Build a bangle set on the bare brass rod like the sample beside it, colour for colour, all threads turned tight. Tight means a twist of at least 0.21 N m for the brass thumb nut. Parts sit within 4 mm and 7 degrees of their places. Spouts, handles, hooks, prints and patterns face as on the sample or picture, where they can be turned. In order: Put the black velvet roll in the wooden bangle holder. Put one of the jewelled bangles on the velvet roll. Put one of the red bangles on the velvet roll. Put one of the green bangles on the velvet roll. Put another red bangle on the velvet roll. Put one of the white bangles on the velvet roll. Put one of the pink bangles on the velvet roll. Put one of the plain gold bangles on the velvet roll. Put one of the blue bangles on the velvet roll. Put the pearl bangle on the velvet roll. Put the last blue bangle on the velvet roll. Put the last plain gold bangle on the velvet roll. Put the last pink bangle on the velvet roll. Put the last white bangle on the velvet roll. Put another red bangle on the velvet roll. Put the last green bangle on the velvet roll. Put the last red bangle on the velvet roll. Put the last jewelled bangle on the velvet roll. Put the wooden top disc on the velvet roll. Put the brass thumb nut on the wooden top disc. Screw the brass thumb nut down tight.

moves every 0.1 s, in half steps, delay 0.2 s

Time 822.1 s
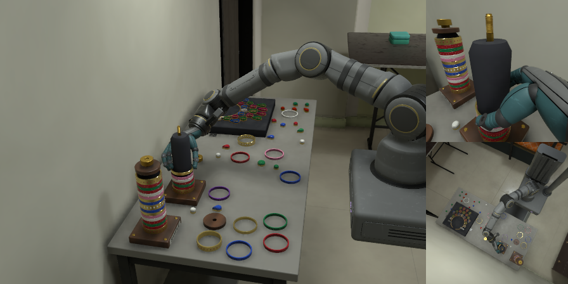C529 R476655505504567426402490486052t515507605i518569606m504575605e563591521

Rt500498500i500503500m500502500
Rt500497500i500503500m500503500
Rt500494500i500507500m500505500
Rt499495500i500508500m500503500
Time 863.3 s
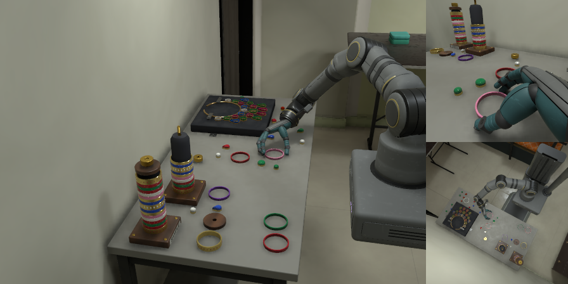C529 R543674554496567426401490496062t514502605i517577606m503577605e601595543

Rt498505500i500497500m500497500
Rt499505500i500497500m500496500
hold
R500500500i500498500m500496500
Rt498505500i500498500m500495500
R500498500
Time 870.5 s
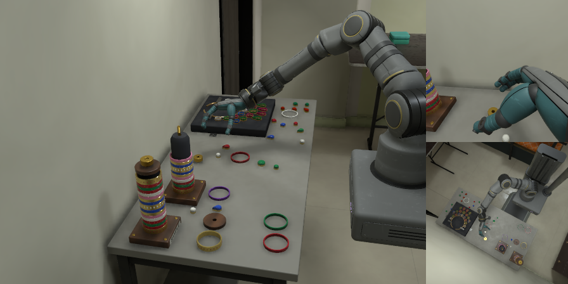C529 R502650553458567439413490549067t513499605i518579606m503580606e598577535

R591524598501532498500e545506508
R592524596501532498500
R592524596500532500500
R594524597500532500500
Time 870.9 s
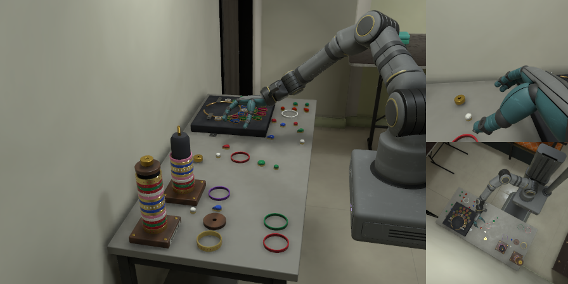C529 R517654571447567448424490565067t513499605i518579606m503580606e607578537

R594524595500530500500
R595524593500532500500
R593524592500532500500
R595524593502532501500
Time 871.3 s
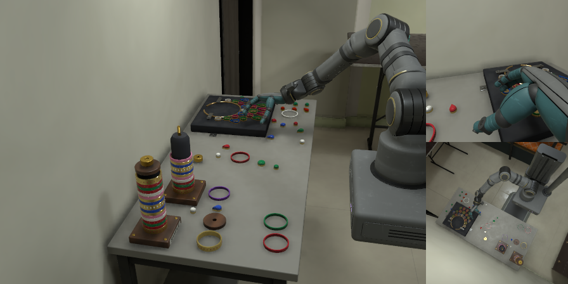C529 R534658588438567459438490578067t513499605i518579606m503580606e614582539

R595522593502532501500
R595520591500532500500
R598520589500532500500
R596518587501532498500
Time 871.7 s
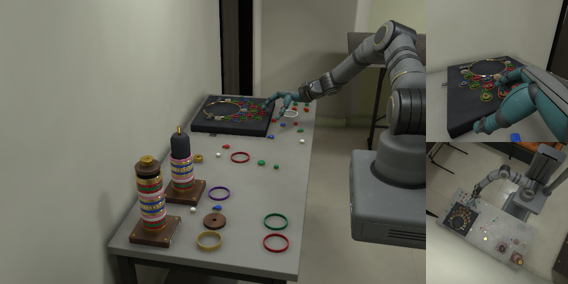C529 R550663605431567472454490588067t513499605i518579606m503580606e619587541

R590516581501530498500
R576512571501526498500
R558508552500520500500
R538504534500514500500
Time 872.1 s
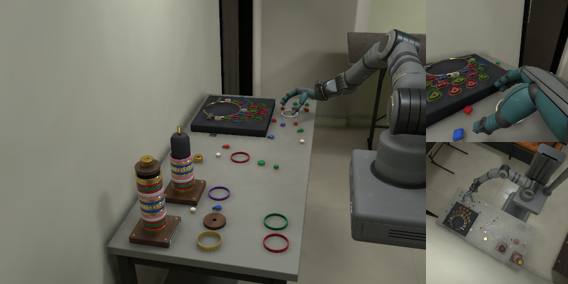C529 R567666621427567485471490595067t513499605i518579606m503580606e622594542

R520502518
R506500508
hold
hold
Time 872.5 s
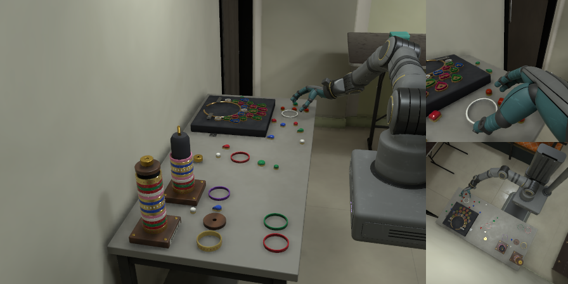C529 R573667627426567490479490597067t513499605i518579606m503580606e623596542

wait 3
R496500499
hold
hold
R485508496
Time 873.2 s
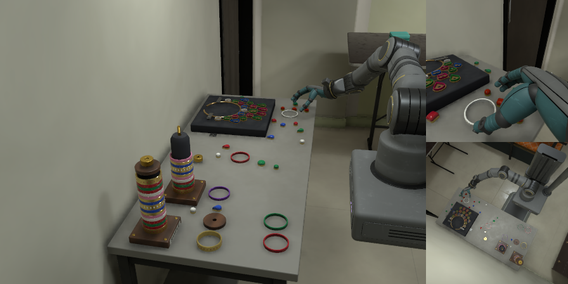C529 R573667627426567491479490597067t513499605i518579606m503580606e623596542

R472516494
R462528494
R464534494
R474532497
